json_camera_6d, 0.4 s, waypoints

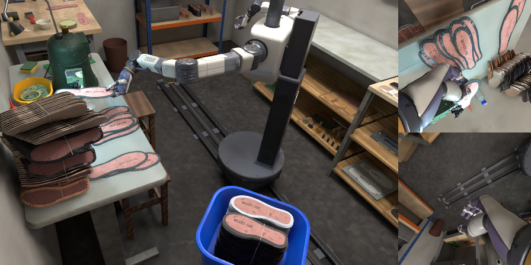R 277 -808 2226, -70 -22 68, 17 87 46, 21, tips 15 28 125, 21 65 125, 4 65 126, -12 65 121, -27 67 109. L -417 -189 1406, -66 37 -65, 3 -85 -52, 0, tips 15 -37 125, 22 -52 126, 4 -51 124, -12 -48 122, -27 -49 109. Base. Camera 1706, 6 -76 -65
{"right": {"position": [0.277, -0.808, 2.226], "rotation": [0.695, -0.438, 0.571, 0.172, 0.872, 0.459], "gripper": 0.021, "thumb": [0.015, 0.028, 0.125], "index": [0.021, 0.065, 0.125], "middle": [0.004, 0.065, 0.126], "ring": [-0.012, 0.065, 0.121], "little": [-0.027, 0.067, 0.109]}, "left": {"position": [-0.417, -0.189, 1.406], "rotation": [0.750, 0.366, -0.551, 0.033, -0.852, -0.522], "gripper": 0.000, "thumb": [0.015, -0.037, 0.125], "index": [0.022, -0.052, 0.126], "middle": [0.004, -0.051, 0.124], "ring": [-0.012, -0.048, 0.122], "little": [-0.027, -0.049, 0.109]}, "base": [0.000, 0.000, 0.000]}

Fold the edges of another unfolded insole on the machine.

{"right": {"position": [0.277, -0.808, 2.226], "rotation": [0.695, -0.437, 0.571, 0.171, 0.872, 0.459], "gripper": 0.022, "thumb": [0.015, 0.029, 0.125], "index": [0.021, 0.065, 0.125], "middle": [0.004, 0.065, 0.126], "ring": [-0.012, 0.065, 0.122], "little": [-0.028, 0.066, 0.109]}, "left": {"position": [-0.398, -0.190, 1.409], "rotation": [0.739, 0.374, -0.560, 0.035, -0.852, -0.522], "gripper": 0.000, "thumb": [0.015, -0.052, 0.120], "index": [0.020, -0.044, 0.123], "middle": [0.004, -0.049, 0.123], "ring": [-0.012, -0.046, 0.121], "little": [-0.028, -0.050, 0.109]}, "base": [0.000, 0.000, 0.000]}
